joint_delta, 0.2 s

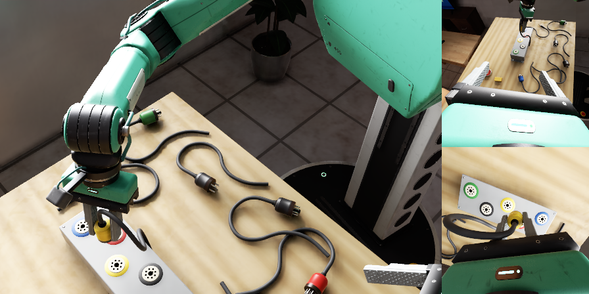R joints 63 13 -56 81 -125 95 12, 689 -9 122, 19 17 -97, 66 -75 -1, 31. L joints 25 53 15 117 -81 92 -42, 515 367 332, 45 -69 -57, -90 -35 -27, 110. Torso joints 599. Camera 761 474 879, -34 -54 -77, -84 54 0

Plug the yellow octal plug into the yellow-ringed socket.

R497485498498467509599470
